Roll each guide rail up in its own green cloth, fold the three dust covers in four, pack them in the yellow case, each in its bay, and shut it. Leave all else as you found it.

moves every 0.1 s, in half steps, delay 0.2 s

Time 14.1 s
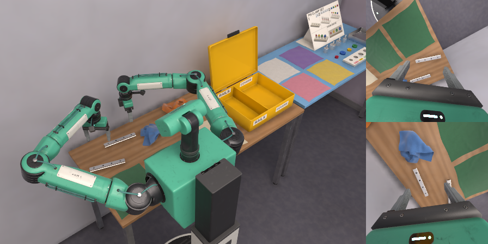C542 R425821620500600500532500405090e517765618 L398802553500600499401500511090e362751468

R480518504501494502497 L497538527501532502497e500518527
R481518506501494502500 L498538525501530502500e500516524
R483518505500496500497 L498538525501530502497e500522527
R483518505500496500500 L497540524500532500500e500524527
R483520505501494502497 L499542523502532499497
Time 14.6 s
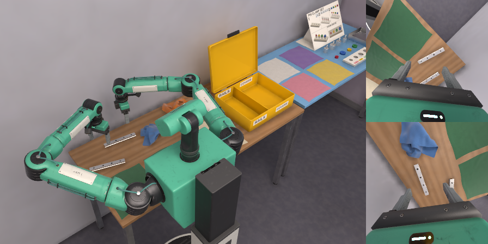C542 R418827622501600500538500407081e511769615 L397814561500600499410500543081e362757475

R484520503501494502500 L499542523503532500500
R486522502500494500497 L499542520501532502497
R484522503 L499542520501530502500
R484524503500496500496 L497544518500530500496
R486526502501494502500e475512487 L499546517500528500500
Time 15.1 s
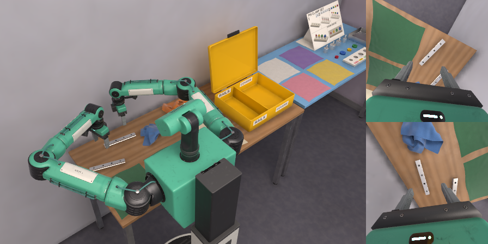C542 R413833623501600500542500409075e505773613 L395827567500600500427500569075e362764481

R486532502501496502497 L499548517501526502497e504522523
R489536502500498500500 L499552514501526502500
R489544502500496500496 L499556514500526500496
R489552502 L499560514500524500500
R489554502500496500496 L498562513501524502496
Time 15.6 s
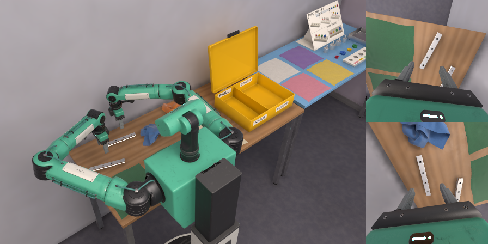C542 R408843624501600500546500411064e500778610 L394842572500600499448501585064e363771486

R490554501 L499564511501524502500e506534522
R493552501501498502500 L501560510501522502500e506526519
R497532500501498502500 L501534504501514502500
hold
hold
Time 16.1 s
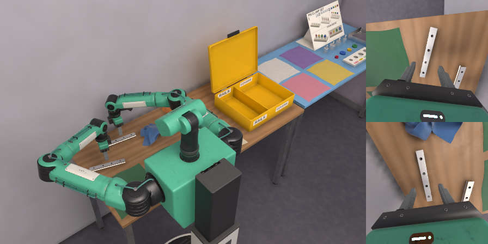C542 R405857625500600500548500412060e496787607 L394857575500600500466500594060e364779490

L502498499500500500500
hold
L503498500
hold
hold
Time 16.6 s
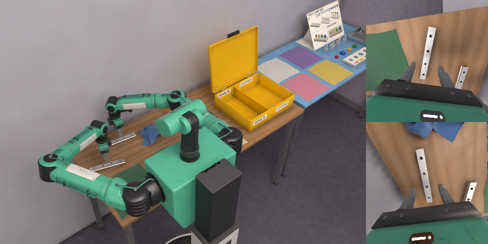C542 R405857625500600500548500412060e496787607 L393858575500600500467500594060e364779490

L504496499
L504496499
L504496499
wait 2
R503516500500500500497 L500516497500500500497
R501536502498500501493 L500536497500500500493
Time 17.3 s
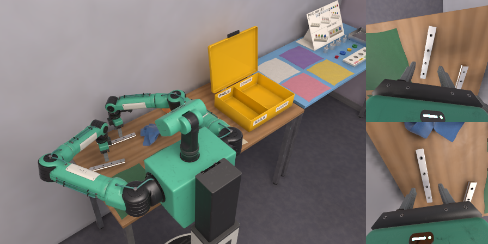C542 R405857625500600500548500412060e496787607 L394857575500600500467500594060e364779490

R501544502 L500544497
R500540503500502500496 L500542497500500500496
R503540503 L500542497
R501540502501500502497 L500540497501500502497
R501540502e487524485 L502540499
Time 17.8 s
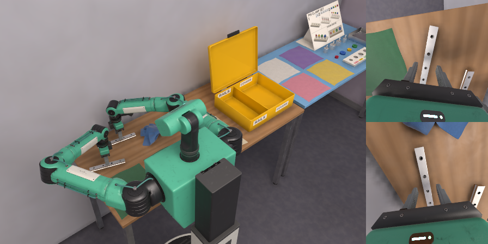C542 R405867626500600499548499412049e494794605 L394867574500600500467500594049e364785491

R501536502e485520483 L502538499
R503520500 L503522497e504510507
R504506499 L502504499
hold
hold
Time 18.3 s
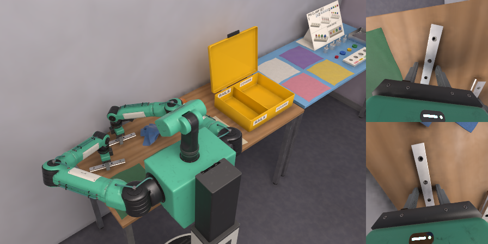C542 R405876626500600500548500412046e492798603 L393876574500600500467500594046e364788492

hold
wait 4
R504500499500500500460 L501498502500500500460
R504500499500500500460 L501498502500500500460
R504500499500500500466 L502500499500500500460
L502500499
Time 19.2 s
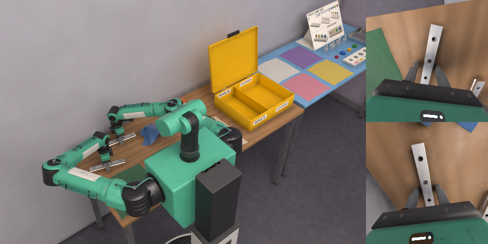C542 R405876626500600500547500412023e492798603 L393876574500600500467500594046e364789492

hold
L503496500500500500471
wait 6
L504496499
hold
hold
R508470493 L512474492500496500500
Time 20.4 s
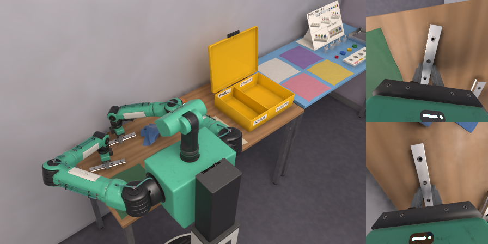C542 R405876626500600500547500412023e493798603 L393877574500600500467500594023e364789492

R514444488 L521454484500494500500
R519426486 L527444479500492500500
R523430480502498499500 L529448475500492500500
R523444480502498499500 L527460476500492500500e495480491
R523460480 L527476476500492500500
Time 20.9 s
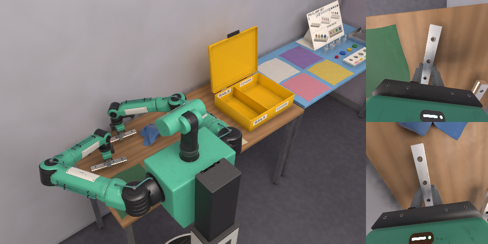C542 R408864623500600500548500412023e498790609 L398867570500600500461500592022e363784488

R526474478500498500500 L529488475500492500500
R529484475e520486514 L532492472500492500500e497502497
R532488469498498501500 L533494468500490500500e499498496
R535486467498496501500 L535496467500490500500
R538488464500496500500 L536498465500492500500
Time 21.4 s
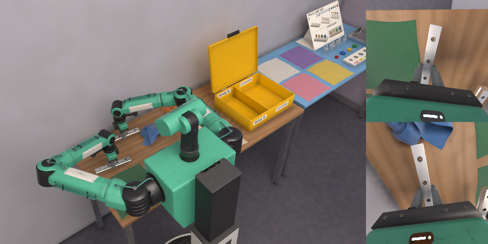C542 R415859617500600500549500413023e506784614 L405865563500600500453500588022e362782485

R539492463 L536500465499492498500
R541490459500498500500 L535500464499492498500
R544490456500496500500 L537502460500492500500e498504494
R547492453500496500500e526488512 L540506457500492500500e499504498
R550492451499496498500 L542508457500492500500e499504498
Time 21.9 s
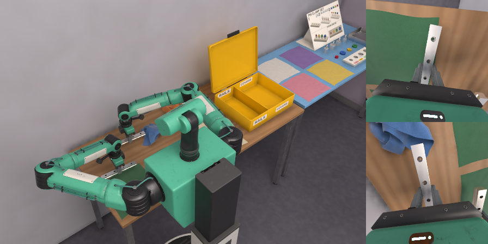C542 R425858606500600501552501415023e515782619 L415866553500600500446500584022e361783483

R551492449 L542508457500490500500
R550494451500498500500 L540510457500492500500
R532494469 L526506472499496498500
hold
R502496499
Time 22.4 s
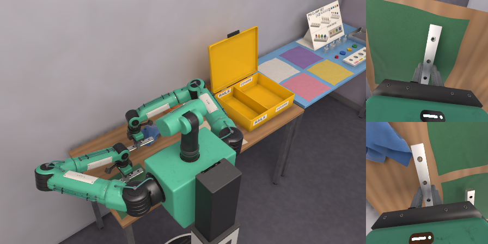C542 R437857594500600501554501416023e523780621 L425869542500600500440500580022e361785482

hold
hold
hold
L503496497501500502500
hold
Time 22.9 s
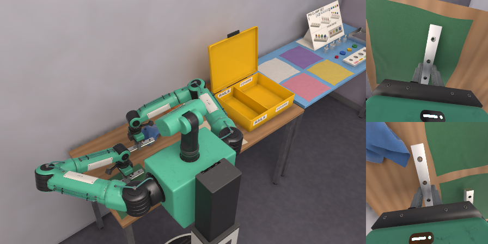C542 R437857594500600501554500416023e523780621 L425869542500600500440500580022e361785482

hold
hold
R532496493500498500500
R562498488498496501500
R572500488498496501500e553494515
R569502487
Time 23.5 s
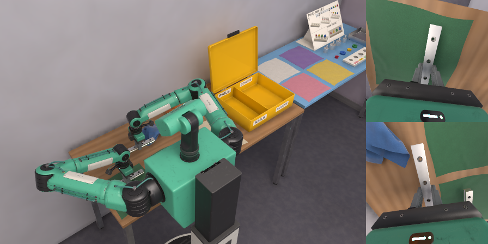C542 R441858593500600501555500417023e528780623 L424870542500600500440500580022e361785482

R562504488500498500500
R559506488499496498500
R557508489499496498500
R555508489500496500500
R553508491
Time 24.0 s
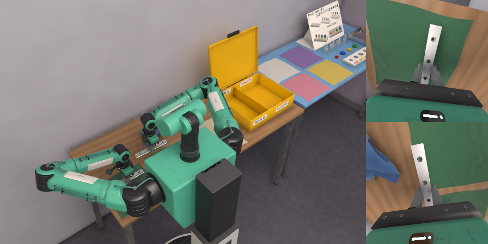C542 R459860590500600500558500418023e542780626 L425870542500600500440500580022e361785482

R552508492500498500500
R547510490500496500500
R545510490e531502502 Le500502500
R542512493e530502500
R540514494e528508502 Le501496504
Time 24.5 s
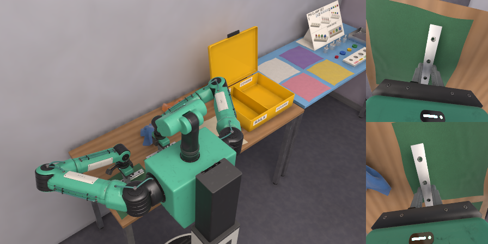C542 R473864588499600500560500420023e553781627 L425869542500600500440500580022e361786482

R539516495e527512500
R533516495e521508500
R520510496
R506498498
hold
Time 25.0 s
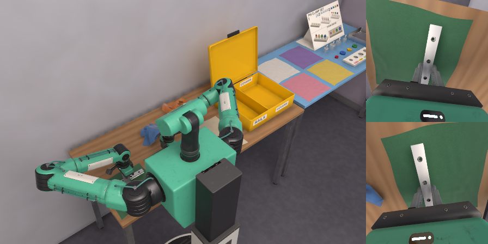C542 R483870587500600500560500420023e560784627 L425870542500600500440500580022e361785482

hold
hold
hold
R500498497 L500498497
R502502499 L500502497
R500504500 L500506497
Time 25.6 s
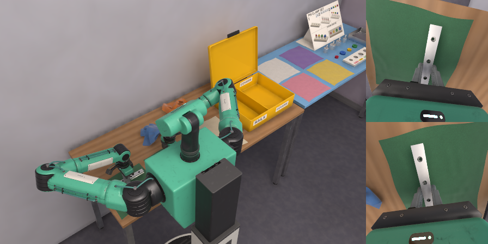C542 R483870587500600500560500420023e560784627 L425870542500600500440500580022e361785482

R500504500 L500506497
R500506500 L500506497
R500506500 L500506497
R500504500 L500506497
R502504499 L502504496
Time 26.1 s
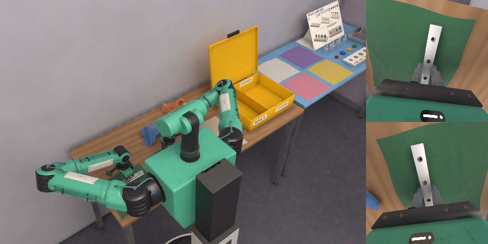C542 R482873588500600500560500420023e560785627 L424873542500600500440500580022e361787482

R500504497 L502504496
R500502497 L500504497
R502502499 L500502497
R502502499 L502502499
R502502499 L502502499
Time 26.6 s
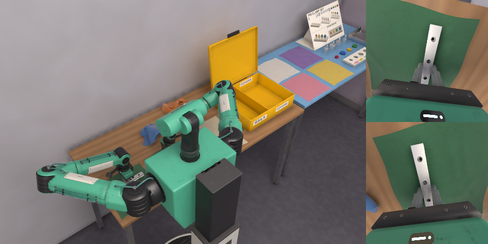C542 R482875588500600500560500420023e559787627 L424875542500600500440500580022e361789482

R500502497 L502502499
R500500497 L502502499
R502494499 L502494499
L500494497
R500496497
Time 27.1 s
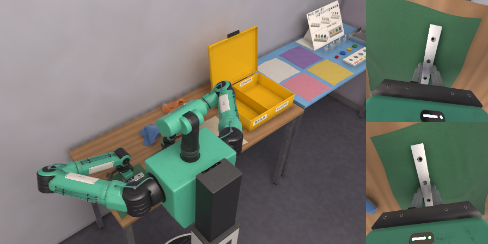C542 R482876588500600500560500420023e559787627 L424876542500600500440500580022e361789482

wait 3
L502496499
hold
L502498499
L502500499
L502494499
hold
L500496497
hold
hold
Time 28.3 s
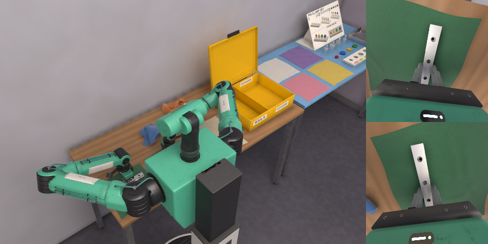C542 R482876588500600500560500420023e559788627 L424876542500600500440500580022e361789482

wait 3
R502498499500500500510 L502498499500498500510
hold
R502498499500500500510 L502498499500500500503
hold
R500496497 L500496497
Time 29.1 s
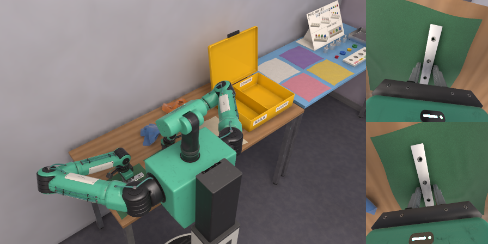C542 R482876588500600500560500420036e559787627 L424876542500600500440500580036e361789482

R500476497 L500480497
R499456498 L499460498
R497446497 L499452498
R493450495 L499456498
R489468494 L496472498
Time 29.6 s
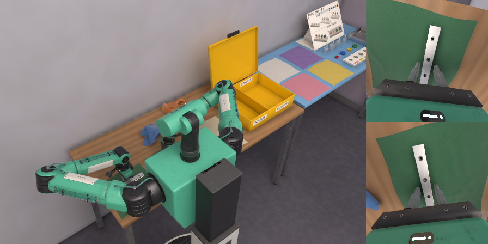C542 R482870588500600500560500420036e560784627 L424871542500600500440500580036e360786481

R486490493 L494490500
R479498492 L491498502
R472500487 L489500502
R466500485e453498498 L484500500
R460500485 L482500500
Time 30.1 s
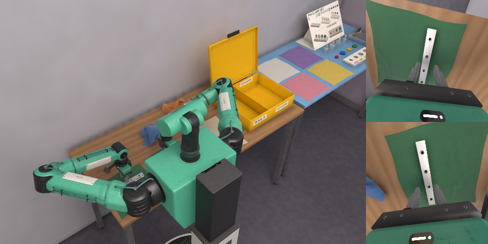C542 R477865586500600500560500420036e555782627 L422866542500600500440500580036e360784479

R452500481 L480498502
R447500480 L477498501
R440502478 L473500503
R435502475 L471502504
R430502471e424504484 L469502504
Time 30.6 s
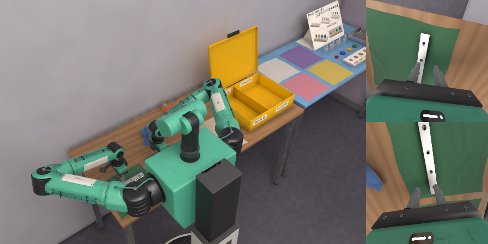C542 R464865581500600499560500420036e538783626 L416866543500600500440500580036e359784475

R425504473 L466502504e495494486
R418504471 L464502505
R414506469 L463502506
R409508466501500502500 L460504506
R411508466 L460504506
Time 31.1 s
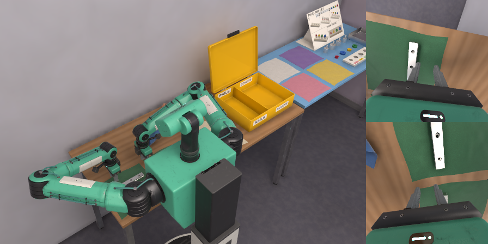C542 R442867574500600499560499420036e516786619 L406867544500600500440500580036e358783471

R446504478 L476502503
hold
hold
hold
hold
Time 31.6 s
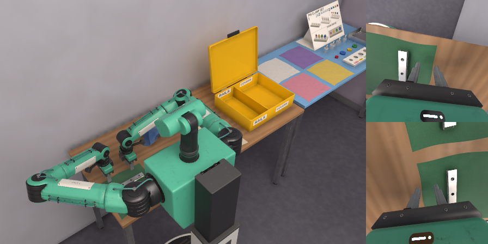C542 R428868568500600500560500420036e505789613 L400868545500600500440500580036e357784469

hold
L500500500
L500500500
R503498500
hold
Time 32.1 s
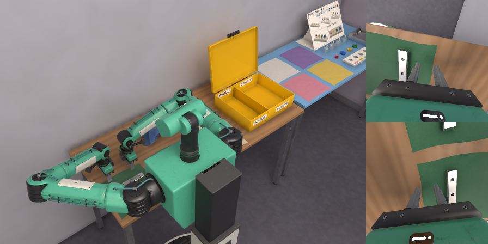C542 R427868568500600500560500420036e505789613 L399869545500600500440500580036e357784468

hold
R503508497 L504508499
R503518497500500500497e493508495 L504516499500500500497
R504520499 L504520499
R506518498500500500497 L506520498
R507520496 L507518499
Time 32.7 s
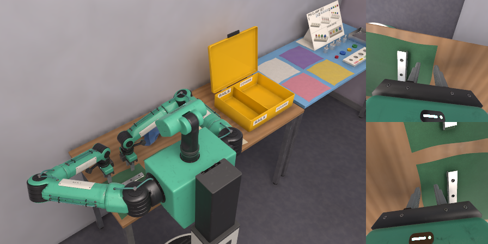C542 R427871568500600500560500420033e504790613 L399871545500600500440500580033e357785469

R505520496 L506516500
L504510499
R503502500
hold
hold
